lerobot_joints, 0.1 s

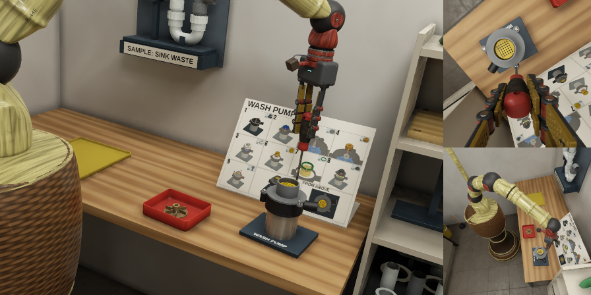R joints 46 38 19 60 0 64 -9, 548 -529 295, 0 1 -100, 60 80 0, 30. Torso joints 309. Base. Camera -635 -738 666, 88 32 -36, 38 -92 11
{"j1.pos": 45.8, "j2.pos": 37.9, "j3.pos": 19.0, "j4.pos": 59.6, "j5.pos": 0.1, "j6.pos": 63.6, "j7.pos": -8.7, "grip.pos": 23, "t1.pos": 308.8, "forward.pos": 0.0, "left.pos": 0.0, "turn_left.pos": 0.0}

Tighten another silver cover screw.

{"j1.pos": 45.9, "j2.pos": 38.0, "j3.pos": 19.1, "j4.pos": 59.7, "j5.pos": 0.0, "j6.pos": 63.3, "j7.pos": 21.7, "grip.pos": 16, "t1.pos": 308.7, "forward.pos": -0.1, "left.pos": 0.0, "turn_left.pos": 0.0}
